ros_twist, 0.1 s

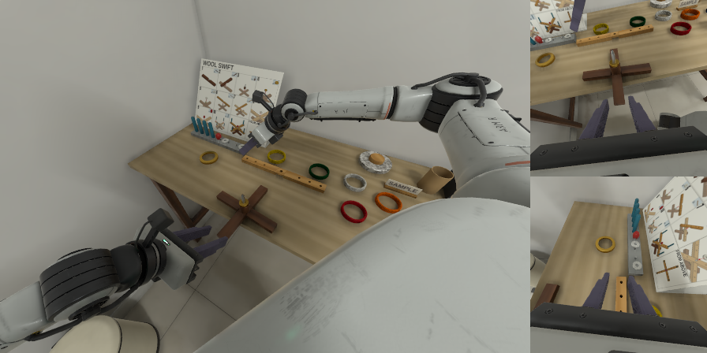R 616 -260 89, 58 27 -77, 42 -91 0, 43. L 377 -34 49, 29 -60 -75, -90 -43 0, 46. Base. Head -32 47. Camera 138 -42 489, 58 -36 -73, -52 -85 0

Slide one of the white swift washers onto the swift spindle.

right_twist: {linear: {x: 0.169, y: -0.060, z: -0.044}, angular: {x: -0.02, y: -0.01, z: -0.44}}
right_gripper: {position: 0.043}
left_twist: {linear: {x: 0.000, y: 0.000, z: 0.000}, angular: {x: 0.00, y: 0.00, z: 0.00}}
left_gripper: {position: 0.046}
cmd_vel: {linear: {x: 0.000, y: 0.000}, angular: {z: 0.00}}
head: {pan: 0.00, tilt: 0.00}
